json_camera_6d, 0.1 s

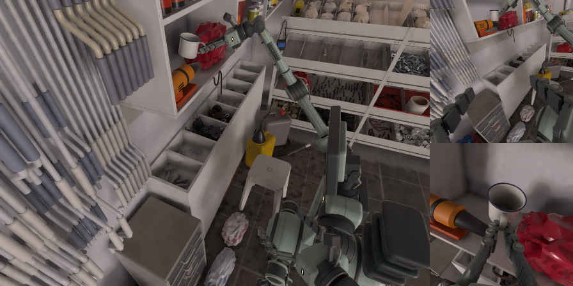R -44 -410 997, -89 23 40, 15 -67 72, 12. L 175 210 619, -39 -42 82, 92 -27 30, 116. Camera 1783, -2 -73 -68
{"right": {"position": [-0.044, -0.410, 0.997], "rotation": [-0.432, -0.705, -0.563, 0.154, -0.673, 0.724], "gripper": 0.012}, "left": {"position": [0.175, 0.210, 0.619], "rotation": [-0.097, -0.870, -0.484, 0.917, -0.267, 0.297], "gripper": 0.116}}

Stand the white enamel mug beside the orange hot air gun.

{"right": {"position": [-0.054, -0.400, 1.015], "rotation": [-0.481, -0.693, -0.536, 0.165, -0.672, 0.722], "gripper": 0.000}, "left": {"position": [0.175, 0.210, 0.619], "rotation": [-0.096, -0.870, -0.484, 0.917, -0.267, 0.296], "gripper": 0.116}}
